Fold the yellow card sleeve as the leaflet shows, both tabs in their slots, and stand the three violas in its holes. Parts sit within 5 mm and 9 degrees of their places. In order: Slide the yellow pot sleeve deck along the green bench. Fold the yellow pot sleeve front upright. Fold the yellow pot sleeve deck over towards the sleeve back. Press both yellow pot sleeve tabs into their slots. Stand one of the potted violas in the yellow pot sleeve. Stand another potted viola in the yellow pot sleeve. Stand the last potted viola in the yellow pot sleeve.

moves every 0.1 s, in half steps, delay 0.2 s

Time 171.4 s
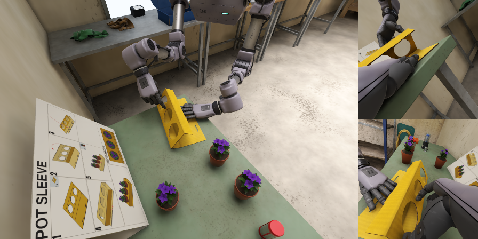C549 R470629388531595510520504402047t517504624i524588625m505543574r489540566l473537559e488611470 L507659385457590501590543495030t555396575i530357597m505346601r480356597l456378585e581632455

R454516488504500483500 Li499508509
R456518487504502483500 Lt500500499r501504506
R462520491503502486500t499500500 Lt501500499
R469520493502502488500 Lt501500500i499508508m500508508
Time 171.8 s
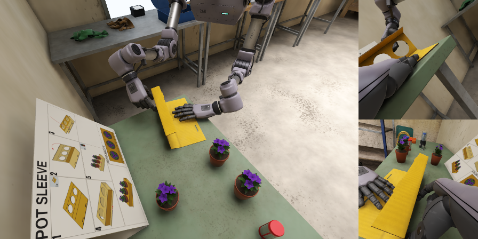C549 R461631385540591513521505402047t516504624i524589625m505543574r489540566l473537559e475605469 L507659385457590501590543495029t555396574i530357597m505346602r480356597l456378585e581632455

R483514496 Li499508509r501506507
Lr501507508
R499502503500500500500 Lt501501500i499507508m500508509r501508508
Lt500501500r501508508
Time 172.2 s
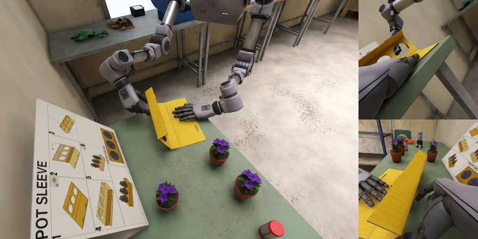C549 R455634383548587515521505402047t516504624i524589625m505543574r489540566l473537559e468600467 L507659385457590501590543495030t556396574i530356597m505346602r480355598l456378585e581632455

Lt499500500i499508508r501504504
R503502501 Lt499500500r501505505
R513512506 Li499507507m500509509r501504504
R525520509 Li499507506r500504503
